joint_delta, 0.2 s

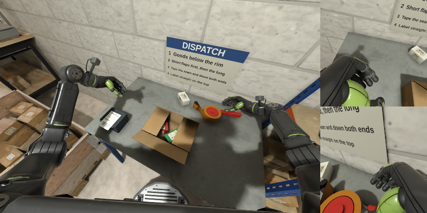R joints 43 44 -37 39 118 -51 -23, 607 -389 863, 11 72 -68, 99 -12 3, 51, tips 15 14 124, 21 80 125, 4 80 125, -12 81 121, -28 83 109. L joints 36 33 -8 93 63 -87 35, 540 223 1012, -16 -64 -75, -98 -1 21, 31, tips 15 -24 124, 21 -70 125, 4 -69 125, -13 -70 122, -27 -72 109. Torso joints 468. Base. Head 3 50. Camera 101 3 1433, 64 3 -76, 5 -100 0

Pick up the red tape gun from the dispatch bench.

R491490509481504497478500t500500500i500499500r500500500l500501500 L500500500500500500500499t500500500i500500500m500499500r500500500l500500500
